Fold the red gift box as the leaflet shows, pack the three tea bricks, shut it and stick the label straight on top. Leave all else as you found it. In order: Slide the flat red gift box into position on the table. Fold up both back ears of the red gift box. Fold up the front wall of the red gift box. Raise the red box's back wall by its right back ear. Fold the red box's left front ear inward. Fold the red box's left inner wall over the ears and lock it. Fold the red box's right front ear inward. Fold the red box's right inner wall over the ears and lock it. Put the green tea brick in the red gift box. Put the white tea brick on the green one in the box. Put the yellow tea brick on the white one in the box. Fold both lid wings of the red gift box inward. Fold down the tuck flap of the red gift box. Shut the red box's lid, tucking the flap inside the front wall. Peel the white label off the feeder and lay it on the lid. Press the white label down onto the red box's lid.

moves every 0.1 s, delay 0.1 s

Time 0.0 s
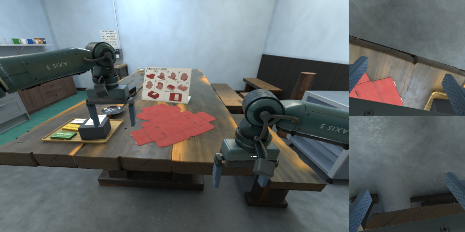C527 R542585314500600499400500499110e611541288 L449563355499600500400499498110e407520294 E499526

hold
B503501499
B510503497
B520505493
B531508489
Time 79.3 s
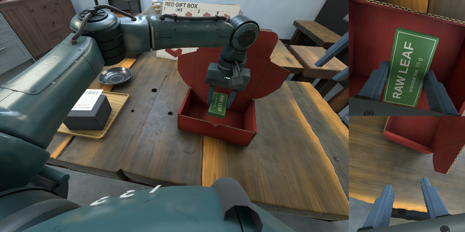C547 R588546324475596509475485596040e622525255 L537584341500600500406500533051e463528327 E518547

hold
hold
L499500500
hold
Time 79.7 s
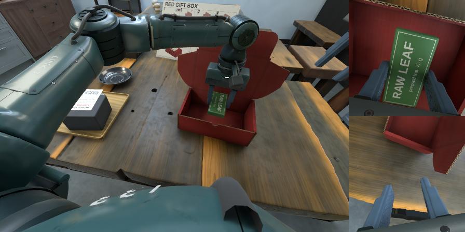C547 R588546324474596509475485596040e621525255 L537584341500600500406499533051e463528327 E518547

hold
L500516500
L501532501
L501540501500500499500
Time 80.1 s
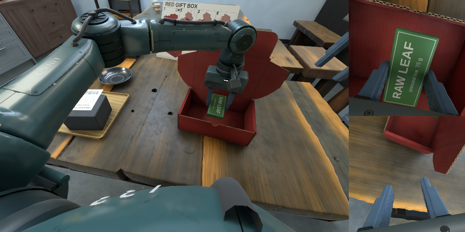C547 R588546324475596509475485596040e622525255 L537591341499600500406499533051e463531327 E518547

L501537501e500516501
L500529500
L500517500
L500507500
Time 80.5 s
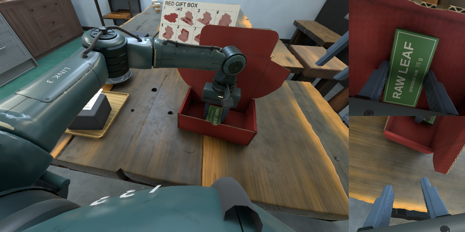C547 R588545324474596509475485596040e621524255 L537603341500600500406500533051e464537327 E518547

L500502500
hold
hold
L500501500500500500510
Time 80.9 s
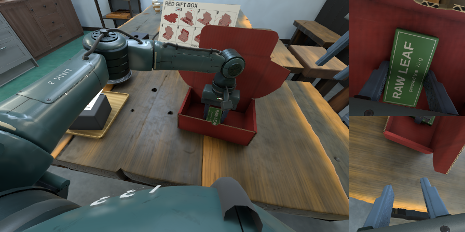C547 R588545324475596509475485596040e621525255 L537603341500600500406500533051e464537328 E518547

hold
L500501500500500500508
hold
L500486500
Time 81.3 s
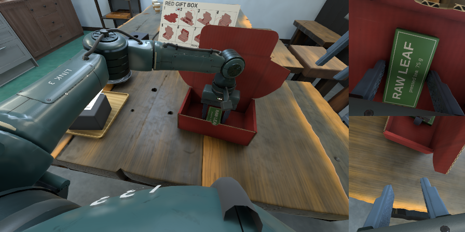C547 R588545324475596509475485596040e621525255 L537603341500600500406500533063e464537328 E518547

L498460500
L494442501500499500500
L487440502500498500500e488469499
L473453505500496500500e475473500
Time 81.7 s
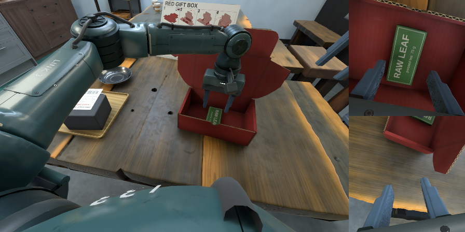C547 R588545324474596509475485596040e621525255 L534583342501600500405500532063e460527327 E518547

L455475510500493500500e458486502
L441490514499490501500e446496501
L438496515499490501500e445500498
L438498514500489500500e445501494
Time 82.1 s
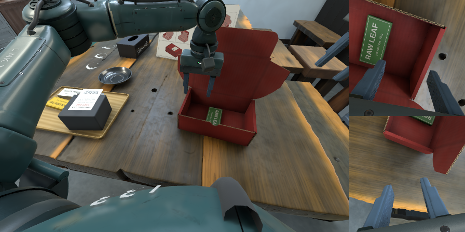C547 R588546324474596509475485596040e622525255 L512576347500600500402500519063e439524327 E518547

L438499514500488500500e446502490
L437499515499485500500e448503486
L438499515499482501500e452503483
L439499515500479501500
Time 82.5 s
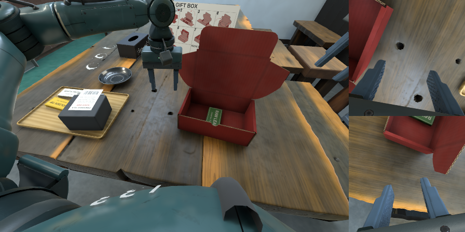C547 R588546324474596509475485596040e622525255 L485575353501600500400501498063e417525322 E518547

L438499515500476501500
L439499515500474500500
L438499515500473500500
L438498515500473501500
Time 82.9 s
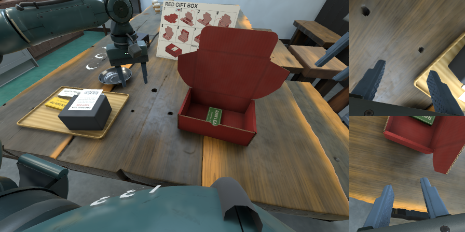C547 R588546324474596509475485596040e622525255 L458575359501600500408501461063e400528312 E518547

L439498516500474501500e476504480
L438499516500473501500e478502479
L438500515500473500500
L439499515500474500500
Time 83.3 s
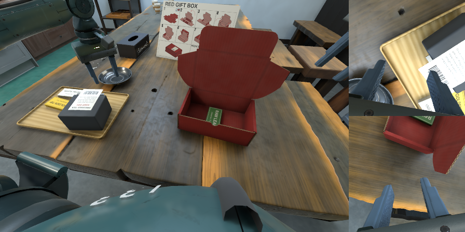C547 R588545324474596509475485596040e621525255 L431574365501600500431501428063e390530303 E518547

L439498516500474501500
L439499516500474501500
L438500516500474500500
L443505514500476501500e499500498
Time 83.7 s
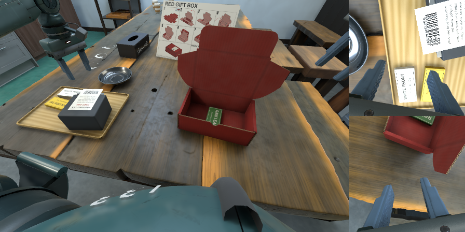C547 R588545324474596509475485596040e621525255 L405574372501600500463500407063e387532300 E518547

L449514513500480501500e502499503
L461525511500487501500
L475536508500494501500
L486533505
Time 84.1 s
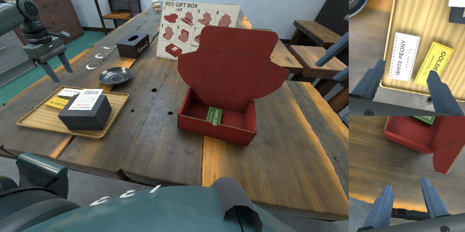C547 R588546324475596509475485596040e621525255 L387584376500600499484499401063e388533302 E518547

L495516502501500500500
hold
hold
hold
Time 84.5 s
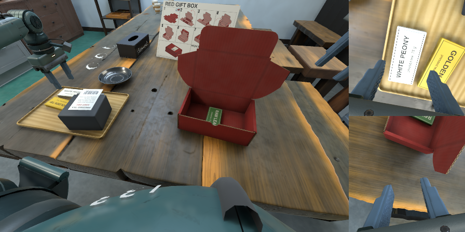C547 R588545324474596509475485596040e621525255 L386588376501600500484500401063e388535301 E518547

hold
L500500500
hold
L501500500
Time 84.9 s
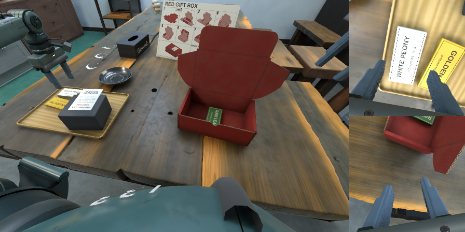C547 R588546324475596509475485596040e621525255 L386588376500600500483500401063e388535301 E518547

hold
hold
hold
L502512500500499500500
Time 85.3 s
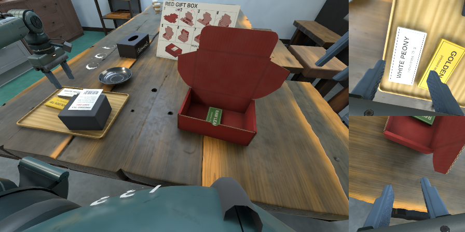C547 R588546324475596509475485596040e621525255 L386588376500600500483500401063e388535301 E518547

L504524499
L505529499500499500500
L505527500500498500495
L504521500
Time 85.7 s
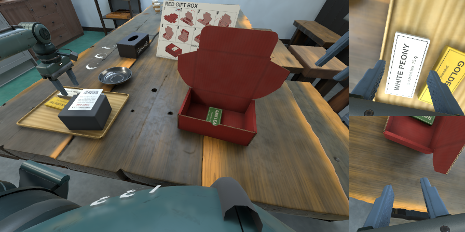C547 R588545324475596509475485596040e621525255 L388598376500600500485500401062e388538301 E518547

L502515500500500500490
L500510500500500500500
L500507500500500500488
L500504500
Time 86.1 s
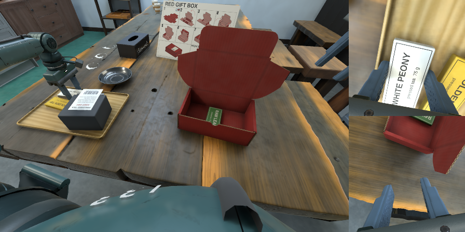C547 R588546324474596509475485596040e621525255 L388603376500600500486500401052e388539302 E518547

L500500500
L499479500
L500453500
L502438499500501500500e500482498
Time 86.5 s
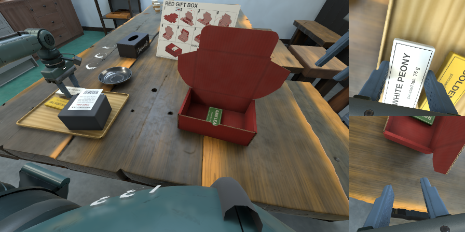C547 R588546324475596509475485596040e622525255 L388594376500600500486500401051e387537301 E518547

L507440498500503500500e502481501
L524454493500510500500e500486499
L541469488500518500500
L553485485500523500500
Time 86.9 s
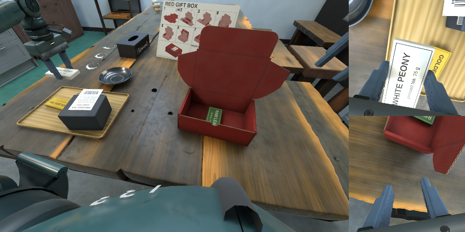C547 R588546324475596509475485596040e621525255 L398574374500600501472501404051e387531300 E518547

L557497484499525500500
L559503483499525500500
L559503483499525500500
L559503482500525499500e509495510
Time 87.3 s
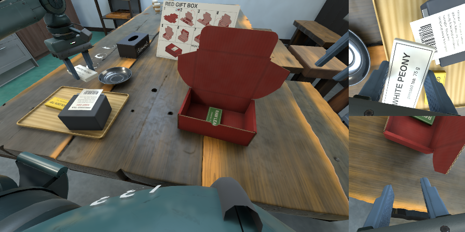C547 R588546324475596509475485596040e622525255 L423573367499600500439500421051e388531302 E518547

L559503483500525499500e512493512
L559503483500525499500e516495516
L559504483499525500500e520495519
L558503483499525500500e523494520
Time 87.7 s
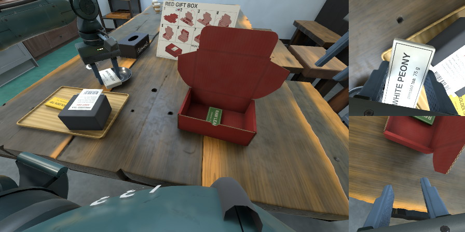C547 R588546324475596509475485596040e621525255 L448575360500600500415500448051e395529308 E518547

L559503483500526499500e527493521
L559502484500525499500
L559502484500524499500
L558503484500523500500
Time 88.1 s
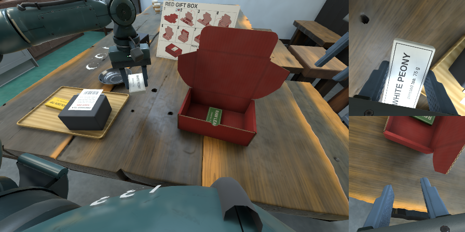C547 R588546324475596509475485596040e621525255 L473576353500600500401500483051e408527317 E518547

L558503484500522500500e540494519
L558502485500518499500e544493517
L559502485500515499500
L559502486500513500500
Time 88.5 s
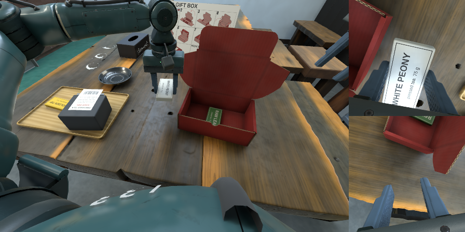C547 R588546324475596509475485596040e621525255 L499577346500600500401500511051e427524325 E518547

L558502486500511500500
L559502486500510499500
L558504487500509499500e553498501
L553511489501508499500
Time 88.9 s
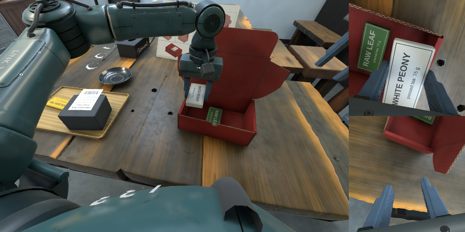C547 R588546324475596509475485596040e621525255 L524578340500600499403500526051e450525328 E518547

L545518491501507499500
L525515496500504500500
L508506499
hold
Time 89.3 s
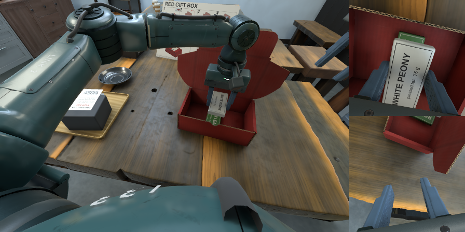C547 R588546324475596509475485596040e621525255 L536584338500600500406500533051e462527327 E518547

hold
hold
hold
L500512501
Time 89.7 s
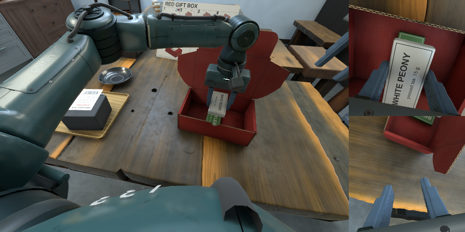C547 R588546324475596509475485596040e621525255 L536584338500600500405500533051e462527327 E518547

L500526501
L500533500
L500530500
L500524500
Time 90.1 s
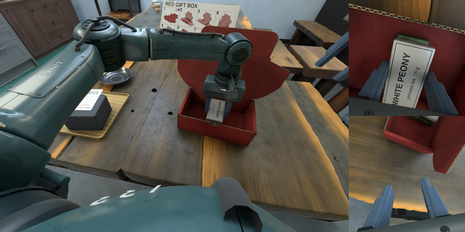C547 R588546324475596509475485596040e621525255 L536596338500600500405500532051e462534328 E518547

L500517500
L500508500
hold
hold
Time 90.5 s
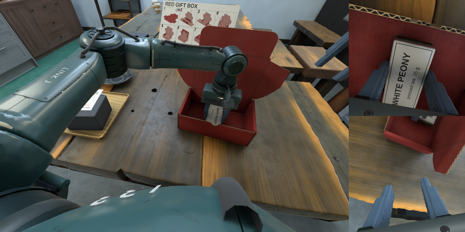C547 R588546324475596509475485596040e622525255 L536600338500600500405500533051e462536328 E518547

L500501500500500499510
hold
L500501500500500500510
hold
